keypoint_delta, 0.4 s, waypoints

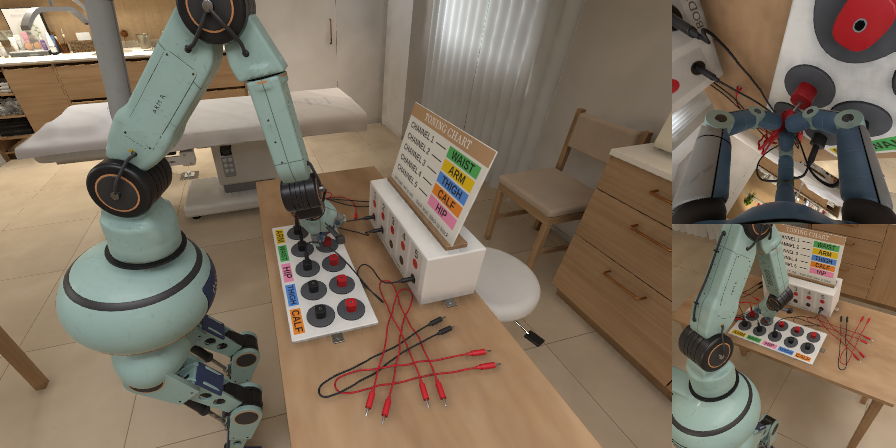R -40 554 773, 16 79 59, -97 23 -5, 7, tips 0 -12 132, 9 5 129, -9 9 133. Base. Camera 612, -1 57 82, 100 2 0

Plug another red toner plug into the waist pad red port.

R502497497489510491504507489t500504497i499500500m504495496 B500500500
